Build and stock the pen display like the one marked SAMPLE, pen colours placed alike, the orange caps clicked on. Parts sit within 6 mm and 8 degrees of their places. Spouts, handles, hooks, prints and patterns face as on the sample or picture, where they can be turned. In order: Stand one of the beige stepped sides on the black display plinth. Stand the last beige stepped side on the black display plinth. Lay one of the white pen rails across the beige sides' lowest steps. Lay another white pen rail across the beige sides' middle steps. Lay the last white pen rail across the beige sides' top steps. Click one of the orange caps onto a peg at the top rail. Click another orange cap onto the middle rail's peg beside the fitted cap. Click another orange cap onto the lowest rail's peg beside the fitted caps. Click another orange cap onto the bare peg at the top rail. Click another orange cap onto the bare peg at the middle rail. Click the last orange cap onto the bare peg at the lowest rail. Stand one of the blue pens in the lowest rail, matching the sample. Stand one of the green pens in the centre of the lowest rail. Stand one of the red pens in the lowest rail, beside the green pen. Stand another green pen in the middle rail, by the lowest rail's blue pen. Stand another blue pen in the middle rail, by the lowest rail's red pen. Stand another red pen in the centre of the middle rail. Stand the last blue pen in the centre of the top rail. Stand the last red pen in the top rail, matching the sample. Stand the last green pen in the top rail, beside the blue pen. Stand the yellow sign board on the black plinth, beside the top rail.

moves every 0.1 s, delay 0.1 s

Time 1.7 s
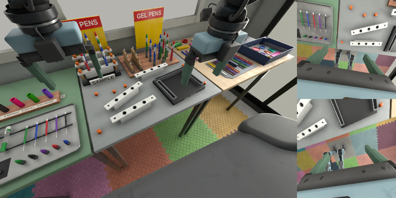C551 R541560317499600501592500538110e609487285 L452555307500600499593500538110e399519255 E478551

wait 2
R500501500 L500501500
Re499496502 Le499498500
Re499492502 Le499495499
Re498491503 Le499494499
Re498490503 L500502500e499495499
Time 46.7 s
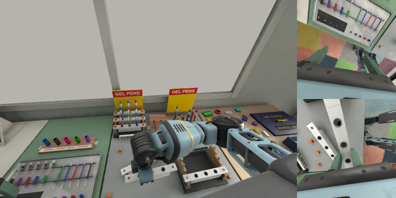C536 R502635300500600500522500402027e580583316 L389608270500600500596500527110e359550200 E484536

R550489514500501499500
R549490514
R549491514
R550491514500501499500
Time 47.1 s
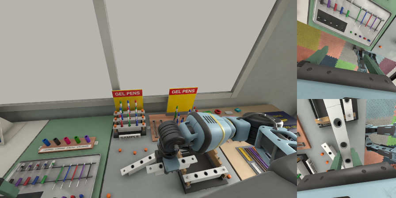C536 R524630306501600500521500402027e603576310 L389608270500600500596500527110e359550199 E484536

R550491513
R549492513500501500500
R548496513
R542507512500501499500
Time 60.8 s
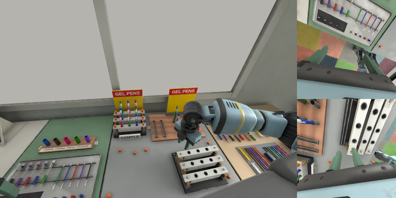C536 R541633332501600500562499422032e613570305 L389608270500600500596500527110e359550200 E484536

R473515507500482500500
R473515507500481500500
R474515507500481501500
R474515507500481501500
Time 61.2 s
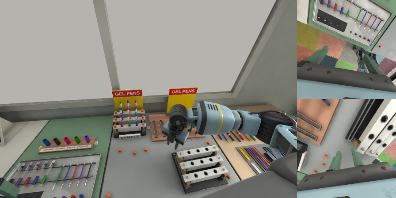C536 R529639335501600500582499443032e602575311 L389608270500600500596500527110e359550200 E484536

R474515507500481500500
R473514507500482500500
R473514507500482500500
R474515507500481500500
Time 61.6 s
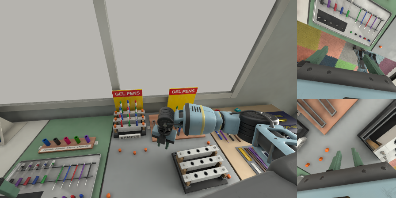C536 R519645337501600500594499465032e593578314 L389608270500600500596500527110e359550200 E484536

R474515508500481501500
R474515508500482501500
R474515507501482500500
R473514507501481500500
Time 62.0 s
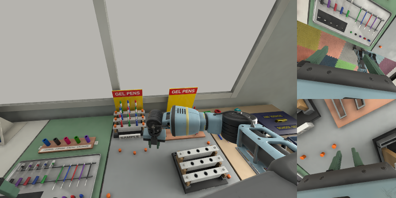C536 R507652341501600500600499494032e580581317 L389608270500600500596500527110e359550200 E484536

R474513507500482500500
R481511505500488500500
R488507503500493500500
R494503502
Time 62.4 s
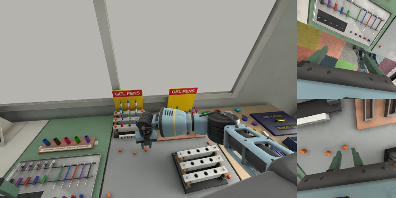C536 R498658343501600500599499516032e568583318 L389608270500600500596500527110e359550200 E484536

R498501501
hold
hold
hold
R500510500500500501500
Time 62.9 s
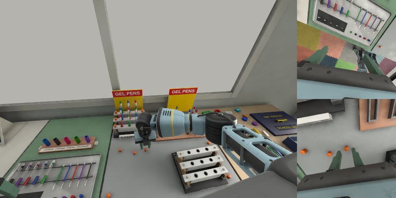C536 R497658343501600500598499518032e566583318 L389608270500600500596500527110e359550200 E484536

R500519500
R501519500
R500514500
R500508500
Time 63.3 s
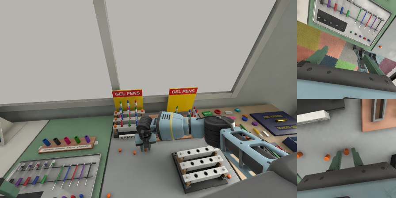C536 R497666343501600500598500518032e565587316 L389608270500600500596500527110e359550200 E484536

hold
hold
R500500500500500500468
hold
hold
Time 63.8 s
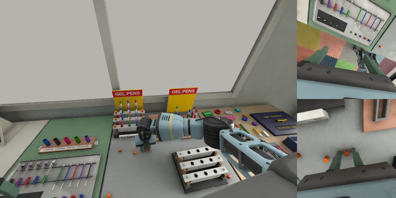C536 R497666344500600500598500518021e564587316 L389608270500600500596500527110e359550200 E484536

hold
hold
hold
R502493500
R505485498
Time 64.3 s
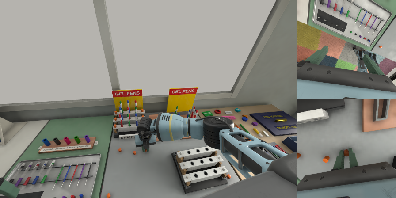C536 R497666343500600500598500518015e565587316 L389608270500600500596500527110e359550200 E484536

R515477493
R526472488
R535470485
R540471482
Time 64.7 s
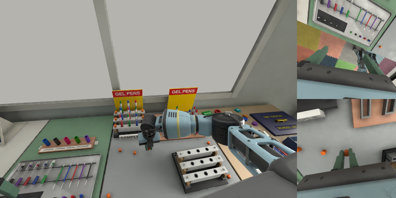C536 R505655340500600500598500518015e579581317 L389608270500600500596500527110e359550200 E484536

R542472481
R543472482
R542472482
R542473481
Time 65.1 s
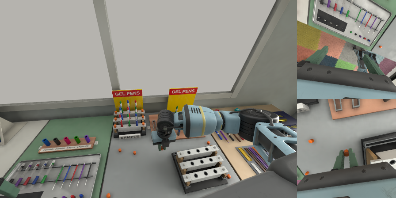C536 R524642332500600501598500518015e600573312 L389608270500600500596500527110e359550200 E484536

R539477483
R533483486
R522493490
R512501495
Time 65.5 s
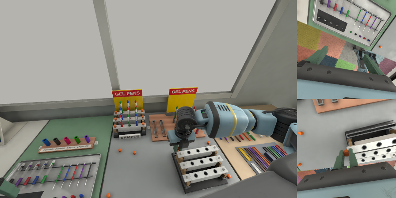C536 R539633325500600500598500518015e614568305 L389608271500600500596500527110e359550200 E484536

R505503498
hold
hold
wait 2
R499506500
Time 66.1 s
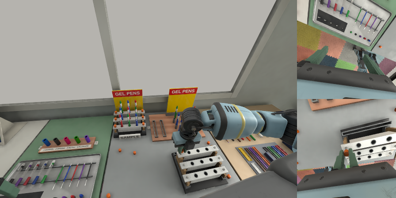C536 R542634324500600500598500518015e615568304 L389608270500600500596500527110e359550200 E484536

R499512500
R500515500
R500515500
R500513500e499502501
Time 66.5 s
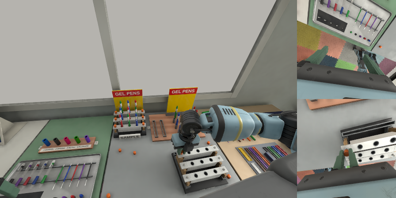C536 R541639324500600500598500518015e614570304 L389608270500600500596500527110e359550200 E484536

R500510500
hold
hold
hold
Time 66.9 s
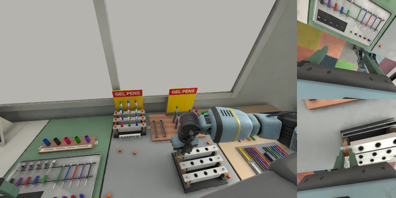C536 R541640325501600500598499518015e614570305 L389608271500600500596500527110e359550200 E484536

hold
R501505499
R501501499
R500500499
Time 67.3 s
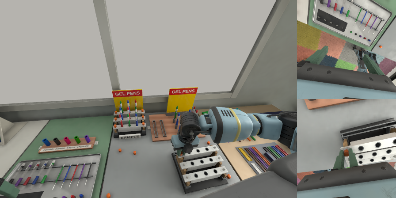C536 R541640324500600500598500518015e614569304 L389608270500600500596500527110e359550199 E484536

hold
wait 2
R500499500
hold
hold
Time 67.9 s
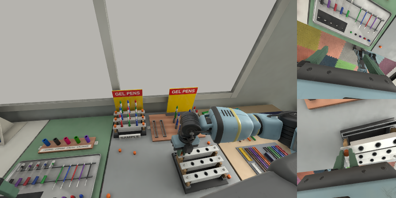C536 R541640324500600500598500518015e614569304 L389607270500600500596500527110e359550199 E484536

R500499500500500500510
R500499500500500500509
hold
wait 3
R500494500
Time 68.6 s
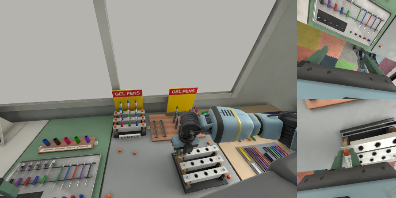C536 R541639324500600500598500518024e614569304 L389607270500600500596500527110e359550199 E484536

R499487500500500500508
R492483502
R483484504
R470494508500500500500
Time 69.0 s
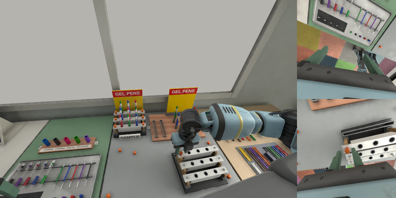C536 R540635325500600500598500518032e613568305 L389607270500600500596500527110e359550200 E484536

R459504511
R454512511
R453515511
R453516511
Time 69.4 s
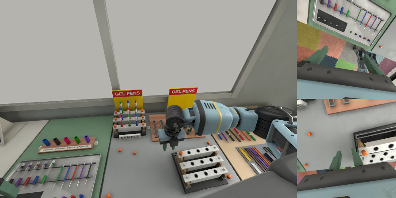C536 R523635328500600500598500518032e598571314 L389608270500600500596500527110e359550199 E484536

R454516511
R454517511
R453517511501500500500
R454518511
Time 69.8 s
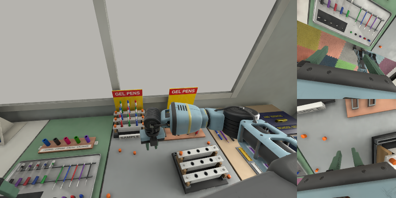C536 R500643334500600500598500518032e572578319 L389607270500600500596500527110e359550200 E484536

R456520511
R465524509
R475525506
R487520503
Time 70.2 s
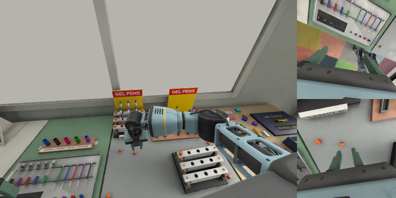C536 R483653338501600500598499518032e554583317 L389608270500600500596500527110e359550200 E484536

R495513502
hold
R501502500
hold
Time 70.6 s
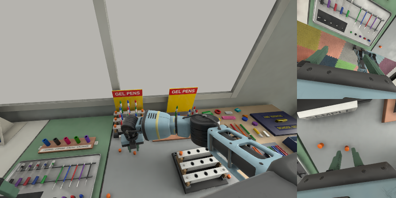C536 R480658339501600500598499518032e551584317 L389607270500600500596500527110e359550199 E484536

hold
hold
R500510500
R501519499
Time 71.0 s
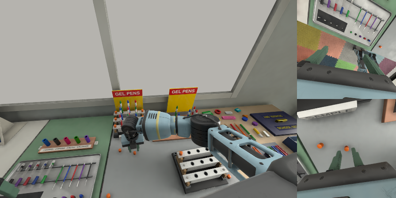C536 R480658339500600500598500518032e552584317 L389608270500600500596500527110e359550200 E484536

R501519499
R500513501501500501500
R500508500
hold
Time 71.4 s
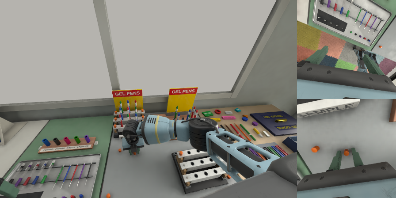C536 R481666338500600501598500518032e551588315 L389608270500600500596500527110e359550199 E484536

hold
R500500500500500500468
hold
hold
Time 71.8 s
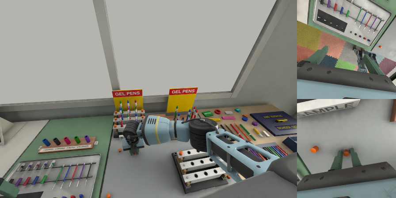C536 R481666338500600501598500518016e551588315 L389608270500600500596500527110e359550199 E484536

hold
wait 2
R501493499
R505486498
R516481494
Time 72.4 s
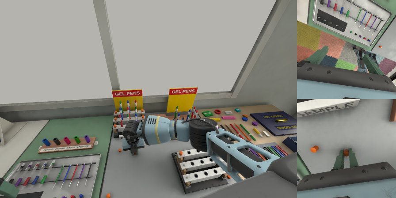C536 R481664338500600501598500518015e553586316 L389608270500600500596500527110e359550199 E484536

R527478489
R536477486
R542478483
R544479482
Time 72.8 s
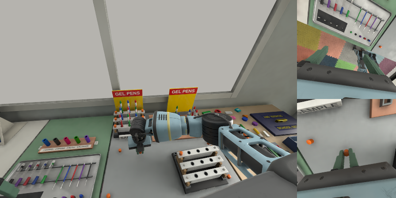C536 R494654333499600502598500518015e571582318 L389608270500600500596500527110e359550199 E484536

R544479482
R544480482
R544480482
R544480482
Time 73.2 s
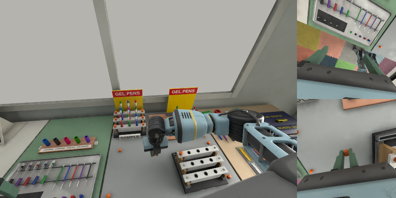C536 R513645325499600502598500518015e592576315 L389608270500600500596500527110e359550199 E484536

R544480482
R544482482
R543485483
R536493485
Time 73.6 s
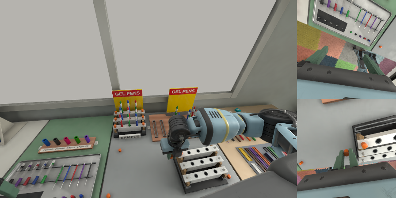C536 R533637317499600502598500518015e611570306 L389608270500600500596500527110e359550199 E484536

R527502489
R516509494
R506510497
R501506499
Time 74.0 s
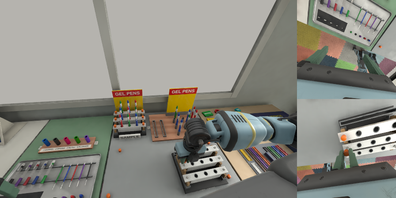C536 R543638313500600501598500518015e618569301 L389608270500600500596500527110e359550200 E484536

hold
hold
hold
hold
R500506500
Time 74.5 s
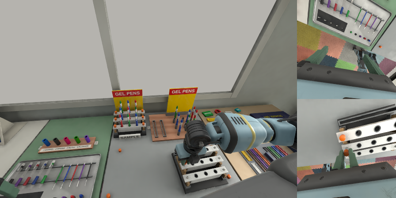C536 R543639313500600501598500518015e618569301 L389608270500600500596500527110e359550199 E484536

R500513500
R500516500
R499514500
R500512500e498502501
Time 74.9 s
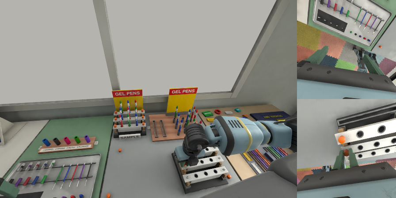C536 R543644313500600501598500518015e618571301 L389608270500600500596500527110e359550199 E484536

R500510500
R500511500
R501511500
hold
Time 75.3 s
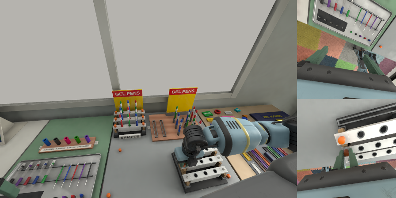C536 R543645314500600502598500518015e617571302 L389608271500600500596500527110e359550200 E484536

hold
R500505500
R500500500
R500499500
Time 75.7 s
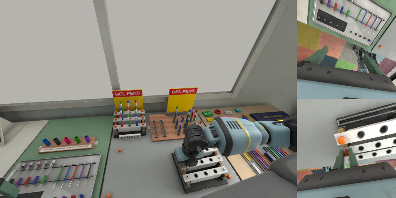C536 R543645313500600501598500518015e617571301 L389608270500600500596500527110e359550200 E484536

hold
hold
hold
R500499500500500500510
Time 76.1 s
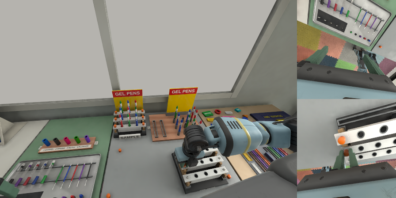C536 R543645313500600501598500518015e617571301 L389607270500600500596500527110e359550199 E484536

R500499500500500500509
hold
hold
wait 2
R500494500
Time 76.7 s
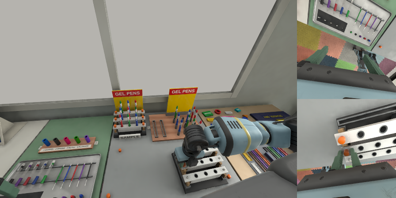C536 R543645313500600501598500518024e617571301 L389608270500600500596500527110e359550200 E484536

R499487500500500500508
R492482498
R482483494
R469491491
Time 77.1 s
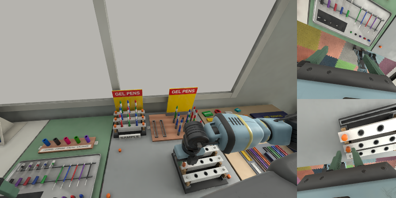C536 R539638312500600501598500518032e615570303 L389607270500600500596500527110e359550200 E484536

R459501489
R455508488e456515524
R454512487
R453513487
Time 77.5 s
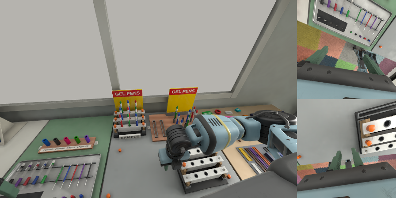C536 R520640307500600501598500518032e596576313 L389607270500600500596500527110e359550199 E484536

R453513486
R453512487
R453513487
R453513487
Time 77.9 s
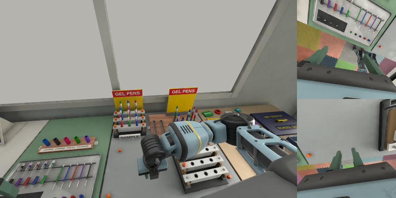C536 R499646301500600501598500518032e574584317 L389607270500600500596500527110e359550199 E484536

R453513487
R453513487
R453512486
R453512487
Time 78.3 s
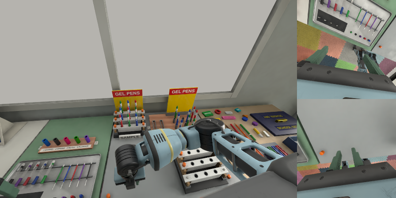C536 R478652295500600501598499518032e552589314 L389607270500600500596500527110e359550199 E484536

R454512487
R458511488
R465509491
R477506494
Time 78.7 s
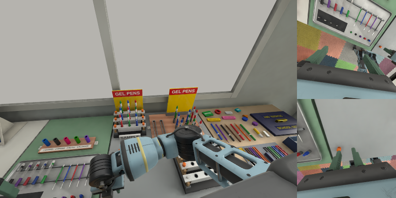C536 R461656290500600501598499518032e537591309 L389607270500600500596500527110e359550199 E484536

R487503496
hold
R499501500
hold
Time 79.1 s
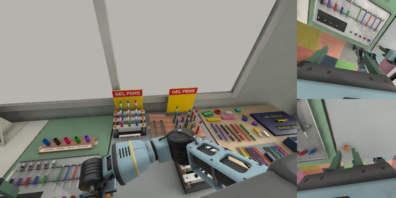C536 R456657288500600501598500518032e530592306 L389607270500600500596500527110e359550199 E484536

R500500500
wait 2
R500510500
R499519500499500500500
R500520499
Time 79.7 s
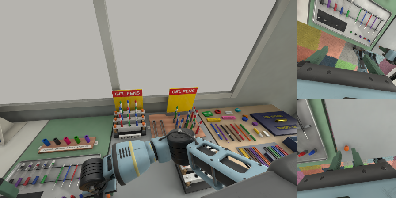C536 R456661288500600501598500518032e530594305 L389607270500600500596500527110e359550199 E484536

R500514500
R500508500
hold
hold
